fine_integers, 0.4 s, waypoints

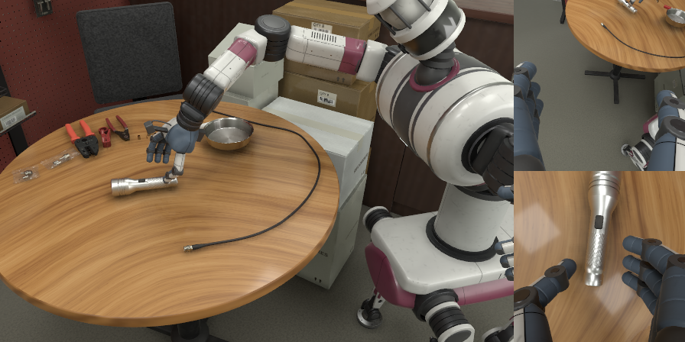R 841 -171 816, 47 -13 -87, 22 -94 26, 52, tips 0 -35 145, 23 33 146, 0 34 146, -23 34 147. L 370 406 1040, 69 -50 -52, -58 -81 2, 126, tips 0 76 145, 23 -74 147, 0 -74 147, -23 -74 147. Camera 829 780 1464, -19 -79 -58, -97 23 1
84096,-17060,81565,28284,4096,6890,5152,0,-3533,14488,2303,3349,14606,0,3389,14635,-2303,3354,14651,36988,40632,104016,23798,-7476,13254,12610,0,7574,14486,2303,-7409,14653,0,-7409,14653,-2303,-7409,14653

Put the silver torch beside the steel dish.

87365,-16285,83509,28345,591,3724,5245,0,-3589,14494,2303,3387,14609,0,3430,14640,-2303,3395,14656,37007,40634,103997,23796,-7475,13246,12610,0,7575,14485,2303,-7410,14652,0,-7410,14652,-2303,-7410,14652
